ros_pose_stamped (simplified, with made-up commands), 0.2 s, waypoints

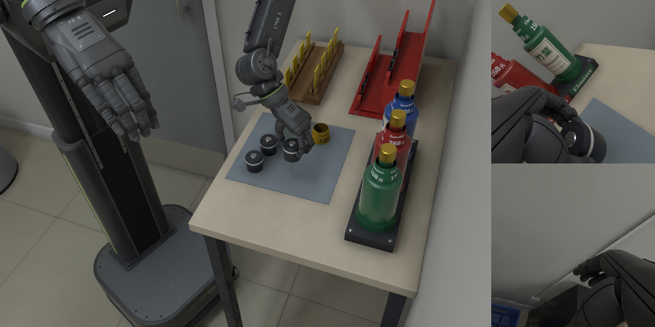R 563 -175 490, 0 0 -100, 100 0 0, 81, tips 13 -10 103, 18 89 104, 3 90 105, -11 90 102, -24 88 86. L 500 202 92, 0 0 -100, -99 -12 0, 35, tips 13 -13 104, 20 -60 105, 5 -61 105, -9 -34 52, -17 -33 47. Base. Camera 984 -358 823, -53 45 -72, 71 69 -9
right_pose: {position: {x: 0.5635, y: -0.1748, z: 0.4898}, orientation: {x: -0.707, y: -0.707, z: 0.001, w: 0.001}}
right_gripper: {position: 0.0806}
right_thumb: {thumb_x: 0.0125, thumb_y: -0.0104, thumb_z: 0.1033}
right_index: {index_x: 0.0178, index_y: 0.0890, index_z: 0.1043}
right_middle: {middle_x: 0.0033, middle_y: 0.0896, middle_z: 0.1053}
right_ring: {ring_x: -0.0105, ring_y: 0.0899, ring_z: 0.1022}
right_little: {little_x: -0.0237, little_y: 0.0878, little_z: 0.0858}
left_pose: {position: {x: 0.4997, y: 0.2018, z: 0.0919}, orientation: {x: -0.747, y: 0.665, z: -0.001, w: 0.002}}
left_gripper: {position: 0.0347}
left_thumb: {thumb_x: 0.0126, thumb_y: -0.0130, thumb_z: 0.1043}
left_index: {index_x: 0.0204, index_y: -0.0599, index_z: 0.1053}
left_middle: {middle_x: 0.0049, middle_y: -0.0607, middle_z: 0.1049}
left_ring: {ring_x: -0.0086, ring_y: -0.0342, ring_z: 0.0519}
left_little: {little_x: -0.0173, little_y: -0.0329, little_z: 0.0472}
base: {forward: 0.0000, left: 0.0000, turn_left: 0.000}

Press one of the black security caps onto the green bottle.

right_pose: {position: {x: 0.5636, y: -0.1747, z: 0.4898}, orientation: {x: -0.707, y: -0.707, z: 0.001, w: 0.001}}
left_pose: {position: {x: 0.5373, y: 0.2050, z: 0.1481}, orientation: {x: -0.747, y: 0.665, z: 0.000, w: 0.001}}
left_gripper: {position: 0.0195}
left_thumb: {thumb_x: 0.0171, thumb_y: -0.0524, thumb_z: 0.0889}
left_index: {index_x: 0.0174, index_y: -0.0409, index_z: 0.0988}
left_middle: {middle_x: 0.0044, middle_y: -0.0407, middle_z: 0.0964}
left_ring: {ring_x: -0.0086, ring_y: -0.0342, ring_z: 0.0499}
left_little: {little_x: -0.0173, little_y: -0.0329, little_z: 0.0452}
